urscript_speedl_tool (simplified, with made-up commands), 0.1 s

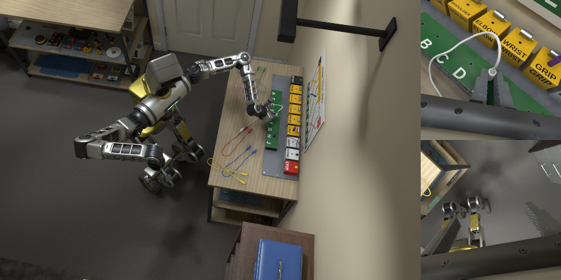R -184 1299 555, 0 100 0, -64 0 -77, 110. L 424 1566 1062, 73 64 26, 34 0 -94, 12. Base. Camera 1634, 2 87 49, 100 -3 0

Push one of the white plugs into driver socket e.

right: speedl(in_tool([0.000, 0.000, 0.000, 0.00, 0.00, 0.00]), a=5)
right: rq_move(0)
left: speedl(in_tool([-0.051, 0.000, 0.038, 0.00, 0.00, 0.00]), a=5)
left: rq_move(255)
set_base([0.000, 0.000, 0.00])
